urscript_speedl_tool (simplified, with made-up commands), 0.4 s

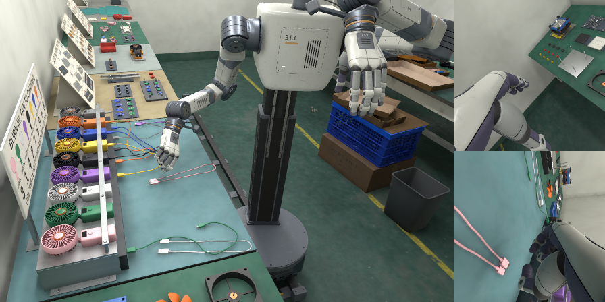R -206 724 1001, -55 80 -24, 40 0 -92, 11, tips 17 29 106, 17 66 108, 6 43 74, -10 40 66, -22 39 59. L 277 293 691, 0 100 0, -4 0 100, 96, tips 15 12 123, 21 -106 124, 4 -106 125, -13 -107 122, -28 -104 102. Base. Camera 791, 3 54 84, 100 -5 0

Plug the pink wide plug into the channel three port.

right: speedl(in_tool([0.031, 0.009, 0.049, -0.04, 0.00, -0.05]), a=5)
right: rq_move(220)
right: set_thumb([0.000, -0.006, -0.001])
right: set_index([0.000, 0.004, 0.000])
right: set_middle([0.000, 0.000, 0.000])
right: set_ring([0.000, 0.000, 0.000])
right: set_little([0.000, 0.000, 0.000])
left: speedl(in_tool([0.000, 0.000, 0.000, 0.00, 0.00, 0.00]), a=5)
left: rq_move(0)
left: set_thumb([0.000, 0.000, 0.000])
left: set_index([0.000, 0.000, 0.000])
left: set_middle([0.000, 0.000, 0.000])
left: set_ring([0.000, 0.000, 0.000])
left: set_little([0.000, 0.000, 0.000])
set_base([0.000, 0.000, 0.000])
